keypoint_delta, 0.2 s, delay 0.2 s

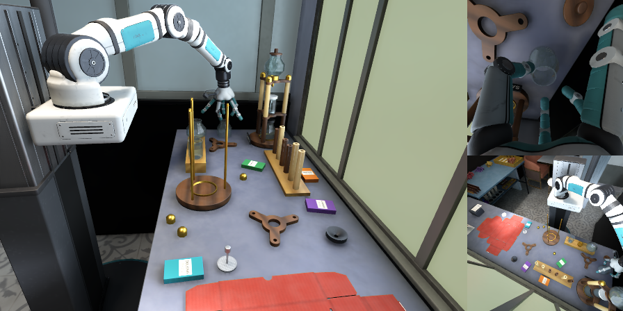R -29 417 1348, 6 99 8, 46 -10 88, 66, tips 0 -41 147, 111 -36 131, 24 33 146, -24 33 146, -111 -36 131. Base. Camera 531, 2 43 90, 100 -4 0

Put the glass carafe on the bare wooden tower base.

R496525503474501517542500468i502499499m500500500r500500500l498499499 B500500500
